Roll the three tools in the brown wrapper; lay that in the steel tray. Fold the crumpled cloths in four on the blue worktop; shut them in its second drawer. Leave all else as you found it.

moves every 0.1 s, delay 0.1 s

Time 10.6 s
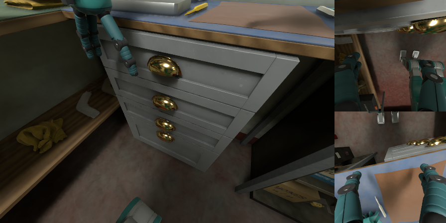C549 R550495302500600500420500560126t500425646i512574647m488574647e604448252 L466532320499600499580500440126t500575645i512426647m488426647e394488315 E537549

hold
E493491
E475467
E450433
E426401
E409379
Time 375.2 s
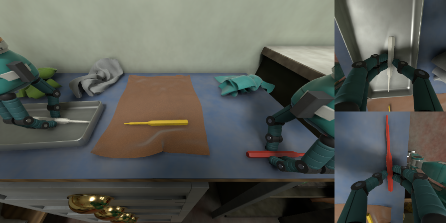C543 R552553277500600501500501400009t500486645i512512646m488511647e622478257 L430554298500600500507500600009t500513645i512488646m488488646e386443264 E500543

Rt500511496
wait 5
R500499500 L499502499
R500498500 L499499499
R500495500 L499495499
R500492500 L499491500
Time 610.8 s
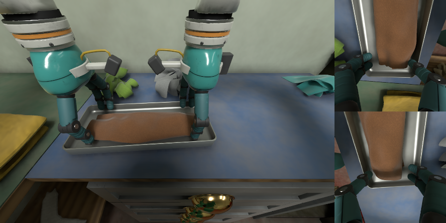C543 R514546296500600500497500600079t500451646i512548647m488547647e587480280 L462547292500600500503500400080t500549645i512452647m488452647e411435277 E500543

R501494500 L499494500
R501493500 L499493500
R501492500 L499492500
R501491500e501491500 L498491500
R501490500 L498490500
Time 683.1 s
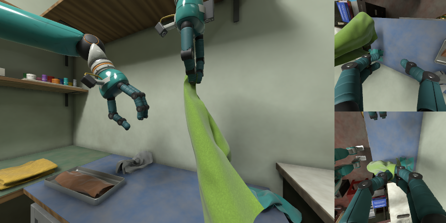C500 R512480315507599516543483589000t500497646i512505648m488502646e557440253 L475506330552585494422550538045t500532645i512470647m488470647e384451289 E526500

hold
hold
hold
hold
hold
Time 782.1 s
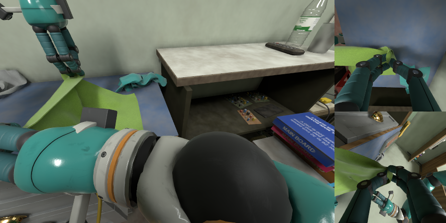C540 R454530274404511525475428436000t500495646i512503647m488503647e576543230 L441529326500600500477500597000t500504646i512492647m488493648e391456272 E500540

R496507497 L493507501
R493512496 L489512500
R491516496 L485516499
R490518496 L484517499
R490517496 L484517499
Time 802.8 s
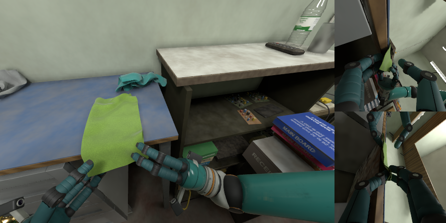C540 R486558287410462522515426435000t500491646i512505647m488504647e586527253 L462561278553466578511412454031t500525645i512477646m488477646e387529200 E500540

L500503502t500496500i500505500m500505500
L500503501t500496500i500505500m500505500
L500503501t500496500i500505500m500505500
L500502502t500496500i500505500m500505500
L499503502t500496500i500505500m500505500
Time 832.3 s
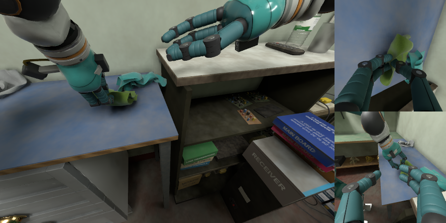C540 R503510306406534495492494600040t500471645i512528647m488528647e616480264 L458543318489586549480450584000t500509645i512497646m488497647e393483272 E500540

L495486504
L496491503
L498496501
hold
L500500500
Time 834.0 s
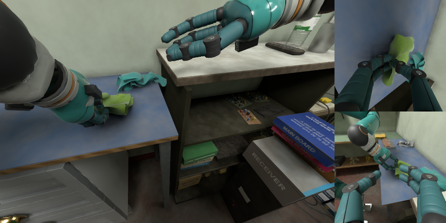C540 R503510306406534495492494600040t500471645i512528647m488528647e616480264 L457550308485577562482436575000t500509645i512497646m488497647e392491268 E500540

L500504495
hold
L500500500
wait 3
L502500496498500500500
L503501490495500499500
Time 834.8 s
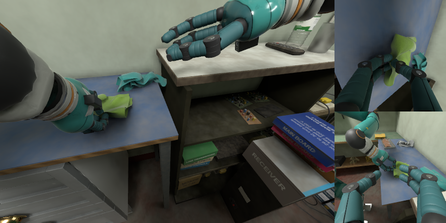C540 R503510306406534495492494600040t500471645i512528647m488528647e616480263 L457551306485577562482436575000t500509645i512497646m488497647e392492267 E500540

L505501484491500498500
L506501480488500497500
L507500479487500496500
L506500480488500495500
L506501480489500493500
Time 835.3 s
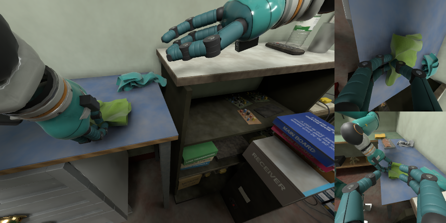C540 R503510306406534495492494600040t500471645i512528647m488528647e616480264 L460551296490588547479452585000t500509645i512497646m488497647e391491267 E500540

L506501481489501492500
L505500481489501492500
L505499481490501491500
L506500480491501490500
L506500481493501489500
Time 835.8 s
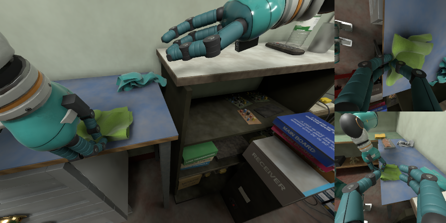C540 R503510306406534495492494600040t500471645i512528647m488528647e616480263 L463552285504596529475473593000t500509645i512497646m488497647e386490263 E500540

L504500484495501491500
L503501488496501494500
hold
L500500499499500499500
L500500500
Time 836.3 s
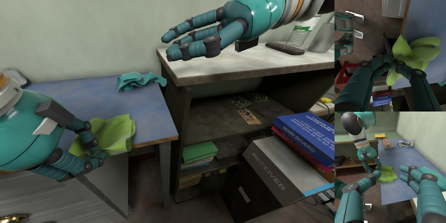C540 R503510306406534495492494600040t500471645i512528647m488528647e616480264 L465552279515596522473483595000t500509645i512497646m488497647e382490259 E500540

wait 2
L500500500
hold
R500501499502500500500t500499500i500501500m500501500
R499504497504500501500
R499509493508500501500
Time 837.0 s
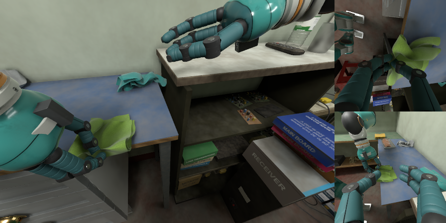C540 R503511305406534495492491599041t500471645i512528647m488528647e616481263 L465552279516596522473483595000t500509645i512497646m488497647e382490259 E500540

R499514490513500501500
R499516488516500501500
R499516487516501501500
R500516487516501500500
R499516487516500500500
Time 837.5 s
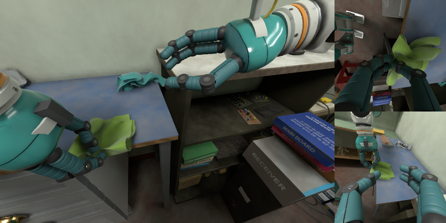C540 R502519299406533506493465593042t500470645i512529647m488529647e620487257 L465552279516596522473483595000t500509645i512497646m488497647e382490259 E500540

R499516487516500501500
R499516487516500501500e504514488
R499516487516500501500e503514488
R498517487516501501500
R497517488516501501500
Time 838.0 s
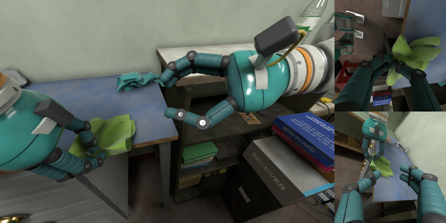C540 R502527293405529514494441580042t500470645i512529647m488529647e622493252 L465552279516596522473483595000t500509645i512497646m488497647e382490259 E500540

R496517489516500501500
R494517490516500501500
R493517492516501501500
R492517493516501501500
R491518493516500501500
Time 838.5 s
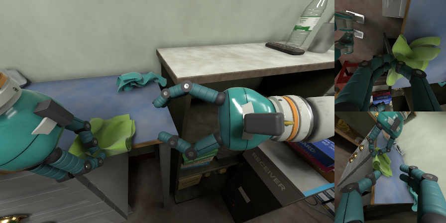C540 R498537288405521524496417556042t500470645i512529647m488529647e619510240 L465552279516596522473483595000t500509645i512497646m488497647e382490259 E500540

R490517492516500500500
R490517493516501500500 L500501498
R490517494516501501500 L501501497
R491518493516500501500 L501502495
R491517493516500501500 L501502494
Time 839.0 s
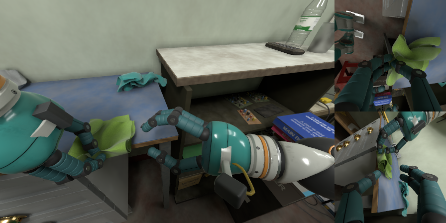C540 R494546285405513529497405532042t500470645i512529647m488529647e611526227 L465552278516596522473483595000t500509645i512497646m488497647e382490259 E500540

R491517493516501501500 L502502494
R492515494514501501500 L502501495
R494512496511501500500 L501501496
R496507498507500500500
hold
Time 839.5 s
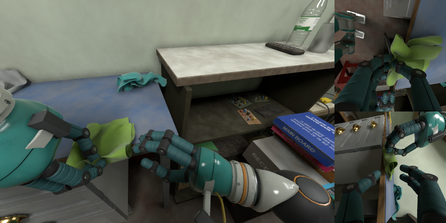C540 R490553282405504532499400507042t500470645i512529647m488529647e595541208 L466553276516596522473483595000t500509645i512497646m488497647e382492258 E500540

hold
R500500499
hold
R498500500
R494500502
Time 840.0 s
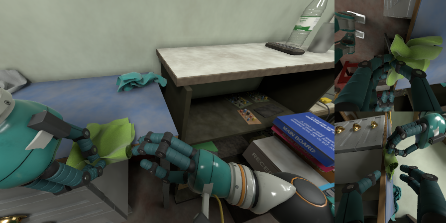C540 R490553282405503532499400507042t500470645i512529647m488529647e594541208 L466553276516596522473483595000t500509645i512497646m488497647e382492258 E500540

R489500503
R484500504e494502513
R481499504
R480500505
R483499504
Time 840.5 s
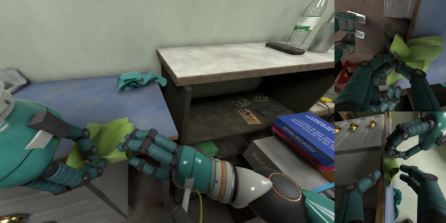C540 R482553283405503532499400507042t500470645i512529647m488529647e591542213 L466553276516596522473483595000t500509645i512497646m488497647e382492259 E500540

R487499503 L500500499
R492500502
hold
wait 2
Rt500504500i500494500m500495500
hold
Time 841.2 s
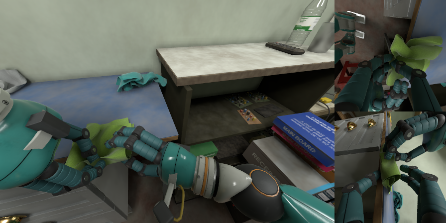C540 R477553285405503532499400507042t500470645i512529647m488529647e588543217 L466553275516596522473483595000t500509645i512497646m488497647e382492258 E500540

Rt500504500i500494500m500495500
Rt500504500i500494500m500495500
Rt500504500i500494500m500495500
Rt500504500i500494500m500495500
Rt500504501i500494500m500495500
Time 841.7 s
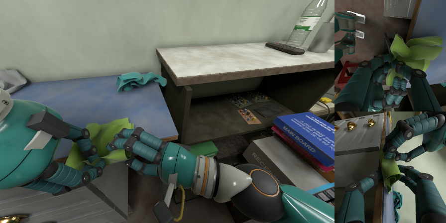C540 R477553285405503532499400507026t500477645i512519647m488521647e588543217 L466553275516596522473483595000t500509645i512497646m488497647e382492258 E500540

Rt500504501i500494500m500495500
Rt500505500i500494500m500495500
Rt500506500i500494500m500495500
Rt500506500i500494500m500495500
Rt500506500i500494500m500495500
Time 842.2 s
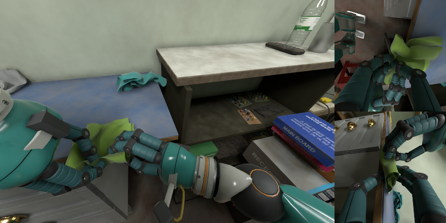C540 R477553285405503532499400507013t500483646i512512647m488514647e588543217 L466553275516596522473483595000t500509645i512497646m488497647e382492258 E500540

Rt500506500i500493500m500494500
Rt500507499i500493499m500494500
Rt500507499i500492499m500494500
Rt500503499m500493500
Ri500496498m500492499
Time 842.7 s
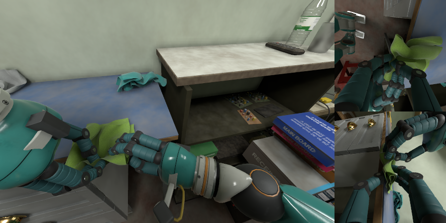C540 R477553285405503532499400507003t500488647i512507648m488508648e588543217 L466553275516596522473483595000t500509645i512497646m488497647e382492258 E500540

Rt500508497i500493497m500495498
Rt500514495i500490496m500493496
Rt500518492i500486494m500489494
Rt500519492i500485493m500488494
R500501500
hold
R500502500
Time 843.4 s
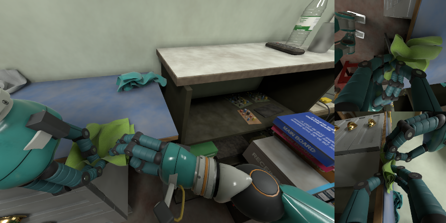C540 R477553285405504532499400507001t500488647i512505648m488506648e588543217 L466553275516596522473483595000t500509645i512497646m488497647e382492258 E500540

R500502500
R500502500
R500502500
R500503500
R500503500
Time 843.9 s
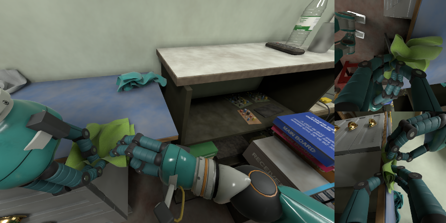C540 R477554285405503532499400507001t500488647i512506648m488506648e587543216 L466553275516596522473483595000t500509645i512497646m488497647e382492258 E500540

R500503500
R500503500
hold
hold
R500501500
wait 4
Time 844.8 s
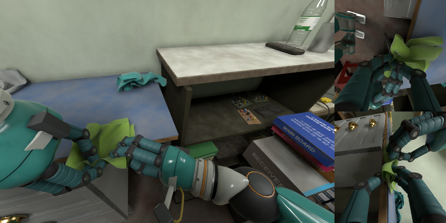C540 R477555285405503532499400507001t500488647i512506649m488506648e586544215 L466553275516596522473483595000t500509645i512497646m488497647e382492259 E500540

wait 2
R502501500 L501499501 B500500501
R504501501500501499500 L504499501500501500500 B500502503
R508501501 L507500501500502500500 B500504506
R511501501500502500500 L510500502500502500500 B500506509
R514501501500503500500 L513500503500502499500 B500508512
R518501501500503500500 L517499503500503500500 B501509515
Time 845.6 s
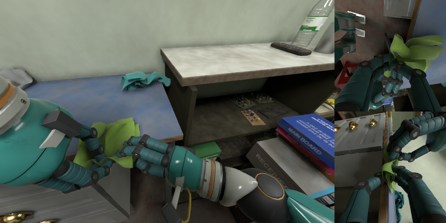C540 R480555284405504533499400507001t500488647i512506649m488507648e589543213 L470553274516596522474483595000t500509645i512497646m488497647e386493258 E500540

R521501501501503500500 L519499502500504500500 B501510518
R523501502500504500500 L522500503500504500500 B500512519
R525501501500505500500e512495486 L523500503500504500500 B500513521
R526500500500505500500e513494485 L524499502500504500500 B500513522
R527500500500504500500e510495483 L525499502500504499500 B500514523
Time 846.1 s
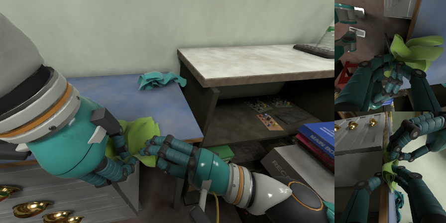C540 R491556286408503540499400507001t500488647i512506649m488507648e593543206 L480554277517596520481483597000t500509645i512497646m488497647e395497267 E500540

R527501499500504500500 L526500501500505499500 B500514522
R526501499500505500500 L525499501500505500500 B501514522
R525501499500505500500 L524499501500504500500 B501513521
R524501499500504500500 L522500501500504500500 B500512520
R522501498500503499500 L520500500500504500500 B500511519
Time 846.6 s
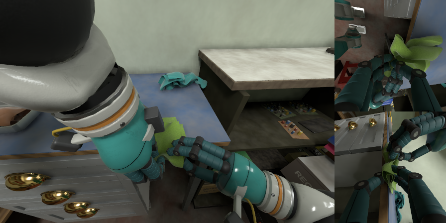C540 R505557285412503546500400507001t500488647i512506649m488507648e597541196 L493554278519596519489483598000t500509645i512497646m488497647e408500273 E500540

R520500498500503499500 L518499499500503500500 B500510517
R516501498500503500500 L515499499500502499500 B500509514
R513501499 L512499500500502499500 B500507511
R510500498500502500500 L509500500 B501505508
R506500499 L506499499500501500500 B501503505
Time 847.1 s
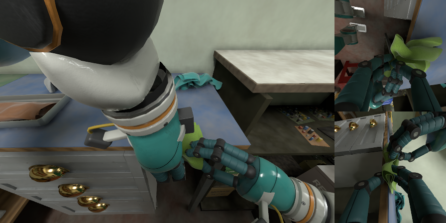C540 R515556284414504551500400507001t500488647i512506649m488507648e599538190 L502553278520596518494483598000t500509645i512497646m488497647e416500276 E500540

R503501500
hold
L500500500
hold
hold
R500500500 L500500500
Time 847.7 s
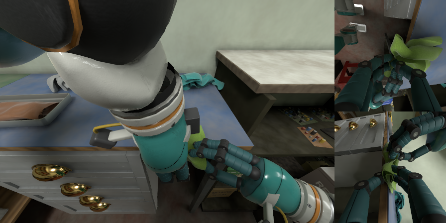C540 R512557281416504553500400507001t500488647i512506649m488507648e594539184 L500554274521596517497483599000t500509645i512497646m488497647e414501275 E500540

Lt500484491i500510494m500512493
Lt500500497i500494499m500495498
Lt500517500i500478501m500479500
Lt500523501i500475501m500475500
Lt500520502i500479501m500478501
Lm500489500
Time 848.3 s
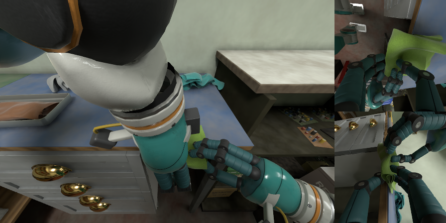C540 R512557280416504553500400507001t500488647i512506648m488507648e594539184 L500554274521596517497483599037t500528646i512474647m488474646e414501275 E500540

Lt500503500i500496500
hold
hold
L500498501
L500497500
L499496499
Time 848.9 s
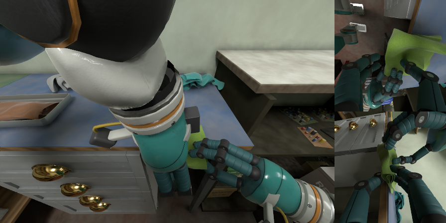C540 R512557281416504553500400507001t500488647i512506648m488507648e594539184 L500554274521596517497483599044t500531646i512470647m488470646e414501275 E500540

L498496499501501499500
L497495500503502496500
L496494499505503492500
L494491498506504489500
L492490498508506487500
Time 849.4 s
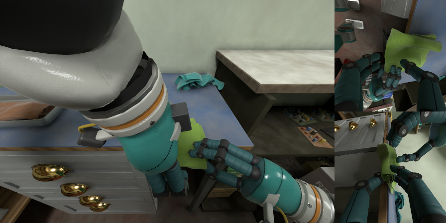C540 R512557280416504553500400507001t500488647i512506648m488507648e594539184 L498551274529593521498478598044t500531646i512470647m488470646e409501273 E500540

L492491498508506487500
L492494498509506488500
L492496498511506489500
L491499498512507490500
L490501499513507491500
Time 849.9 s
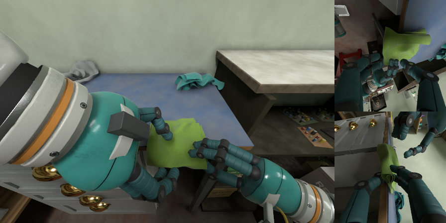C540 R512557280416504553500400507001t500488647i512506648m488507648e594539184 L495547273552580532502462592044t500531646i512470647m488470646e391502263 E500540

L490502499513506491500
L490502498512506491500
L490502498512506490500
L491502499513506490500
L490502499513506491500
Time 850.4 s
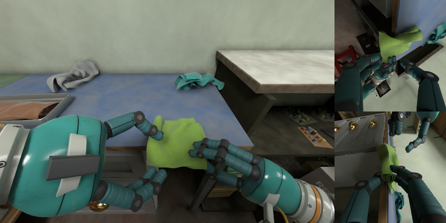C540 R512557280416504553500400507001t500488647i512506648m488507648e594539184 L489547273570558542503439579044t500531646i512470647m488470646e374504244 E500540

L490502499513507491500
L491503499512507491500
L492504498512506491500
L492505497514503494500
L492507496515499498500
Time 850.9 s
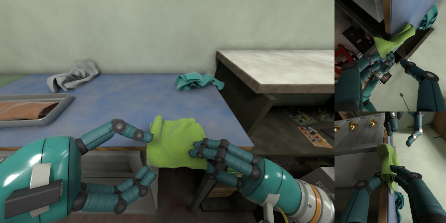C540 R512557281416504553500400507001t500488647i512506648m488507648e594539184 L485548272581538544501423564044t500531646i512470647m488470646e368506230 E500540

L494507496516497501500
L494508497517497502500
L494508497517497501500
L494509496516496501500
L494509495516496501500
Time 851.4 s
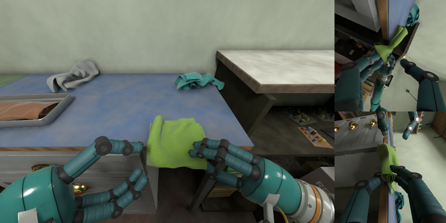C540 R512557280416504553500400507001t500488647i512506648m488507648e594539184 L482552271579523557499408538044t500531646i512470647m488470646e371519206 E500540

L494508496516496501500
L495508497514497501500
L496506498510498501500
L497504499506498501500
hold
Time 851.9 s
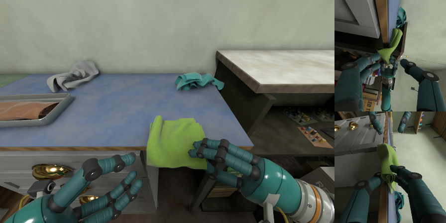C540 R512557281416504553500400507001t500488647i512506648m488507648e594539184 L479555269575510565500401515044t500531646i512470647m488470646e387531177 E500540

hold
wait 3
L501500499
hold
L500501500
hold
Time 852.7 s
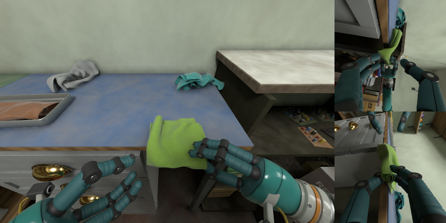C540 R512557281416504553500400507001t500488647i512506648m488507648e594539184 L479555269575509566500401514044t500531646i512470647m488470646e389532175 E500540

L500500500
L500500500501500500500
L501501500503500500500
L502503501506500500500
L503505501509500500500
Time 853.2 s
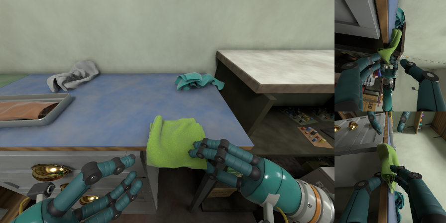C540 R512557281416504553500400507001t500488647i512506648m488507648e594539184 L479556269575507566500401511044t500531646i512470647m488470646e394534171 E500540

L503507502512499500500
L504507502514499500500
L504506502514499500500
L503506502514499499500
L504507503514499499500
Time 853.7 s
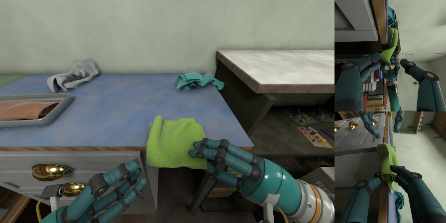C540 R512557281416504553500400507001t500488647i512506648m488507648e594539184 L481558270574493567500401489044t500531646i512470647m488470646e412539165 E500540

L506507505514499500500
L507507508513499500500
L509506512508499500500
L512505514504500500500
L512500511
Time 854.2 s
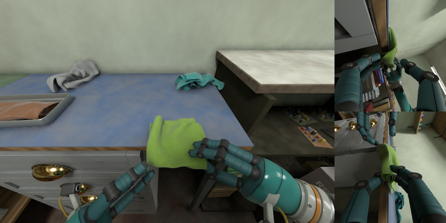C540 R512557281416504553500400507001t500488647i512506648m488507648e594539184 L484562274572477565499406467044t500531646i512470647m488470646e426544170 E500540

L509497508
L505497504
hold
hold
hold
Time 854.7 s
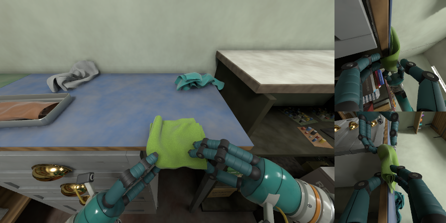C540 R512557281416504553500400507001t500488647i512506648m488507648e594539184 L488561277573476564499406466044t500531646i512470647m488470646e428546174 E500540

hold
Lt500495500i500505500m500505500
hold
Lt500495500i500505500
Lt500495500i500505500m500504500
Lt500495500i500505500m500504500
Lt500495500i500505500m500504500
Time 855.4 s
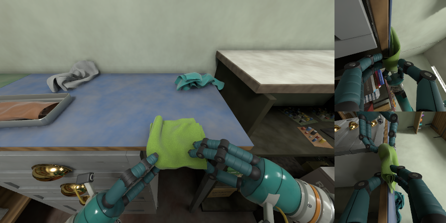C540 R512557281416504553500400507001t500488647i512506648m488507648e594539184 L488561277573476564499406466033t500525646i512476647m488475646e428546174 E500540

Lt500495500i500505500m500504500
Lt500495500i500505500m500504500
Lt500495500i500505500m500504500
Lt500495500i500505500m500504500
Lt500495500i500505500m500504500
